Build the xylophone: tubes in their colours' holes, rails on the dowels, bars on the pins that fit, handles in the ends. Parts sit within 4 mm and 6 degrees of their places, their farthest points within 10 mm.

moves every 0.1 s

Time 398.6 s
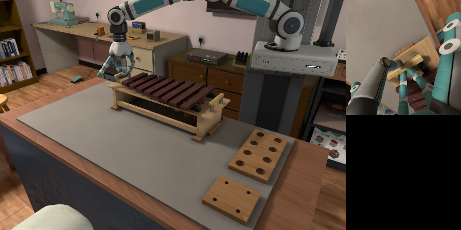C530 R441600532500600500583500444016t500484647i612464630m509513647r491513647l387463629e540512532

Rt500499500m496495500r503495500
Rt500503498m499498498r501498498
Rt500506498i496501503m499498498r501498498l502501502
Ri494502505l504501503
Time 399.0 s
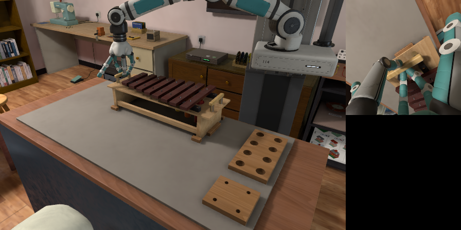C530 R441601531500600500583500444014t500484647i610464631m508512647r492512647l388464630e540512532

Rt500505498i494502505m500498499r500498499l505502504
Ri495502504l504501503
R502499500499500500500i495502504m501496499l506502505
hold
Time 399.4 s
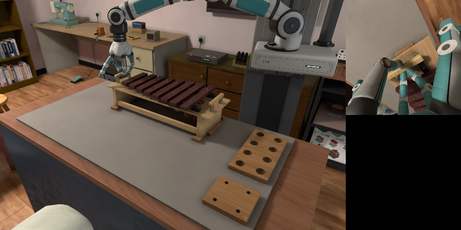C530 R441601531500600500582500443014t500484647i604466636m508512647r492512647l394466635e540512532

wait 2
R501498500
R501497500
hold
R501497501
Ri499500501m500496498r499497499
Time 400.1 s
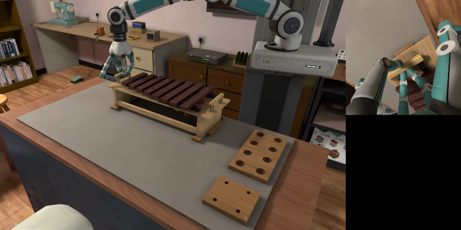C530 R441600531500600500583500443014t500484647i603467637m509512647r492512647l397467638e540512533

hold
hold
R502498500t500502499m500498499r500499499
R502499500t500501500i501500499m500500501r501500500
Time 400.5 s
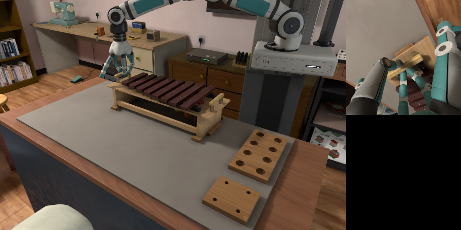C530 R442600531500600500583500444015t500484647i602467638m509512647r491512647l397467638e541512533

Rt500499500i501500499m500501500r500501500
Rm501501500
Rt500499500r499501500
Rt500499500m502501500r499502500
Rt500495499m503504500r497504500l499500500
R501499500t500493499i505498496m505507500r495506500l495498496
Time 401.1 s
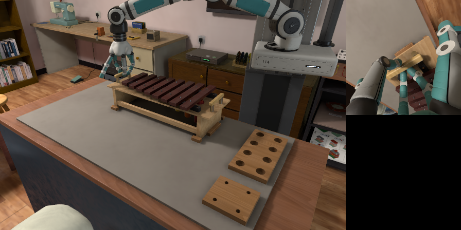C530 R442600531500600500583500444022t500480647i603467637m511514647r490515647l396466637e541512533

Rt500495499i507497494l493498494
Rt500499500i508497493m501502500r499501500l493498494
R501495500t500499500i506498495m501501500r499502500l494498495
R501489500t500496500i504499497m502503500r497504500
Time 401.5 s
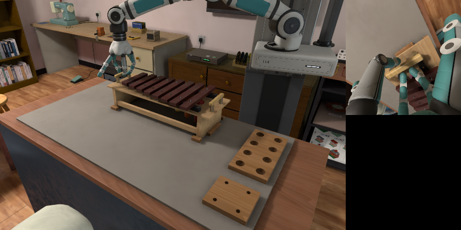C530 R441599531500600500583500444030t500476647i611464630m513519647r487518647l389464631e541512532

R501478501t500492500m505506500r495507500l498499498
R502467501t500490500i501500499m506509500r493509500
R502467501t500489500m507510500r493509500
R501475500l499500499
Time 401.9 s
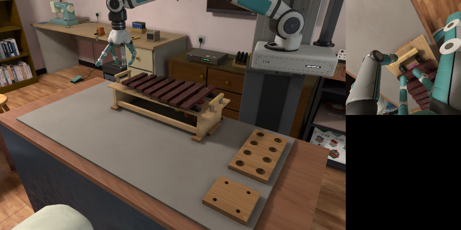C530 R442587532500600500583500444053t500465647i612464629m520527647r480528646l388463630e542507533

R501486500r497504500
hold
Rr499501500
hold
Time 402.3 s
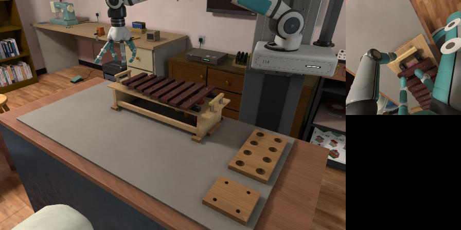C530 R441585532500600500583500444059t500462647i613464629m522530647r478530646l387463629e543507533

hold
hold
hold
hold
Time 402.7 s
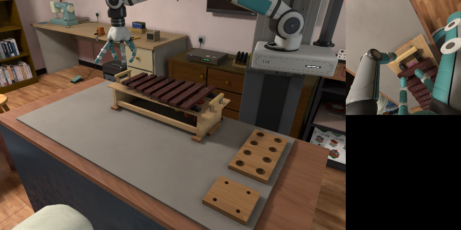C530 R441585532500600500583500444060t500462647i613464629m522531647r478531647l387463629e543507533

hold
hold
hold
hold
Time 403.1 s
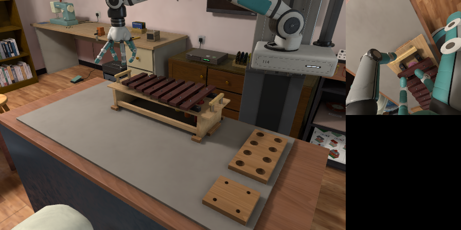C530 R441585532500600500583500444060t500462647i613464629m522531647r478531647l387463629e543507533

done
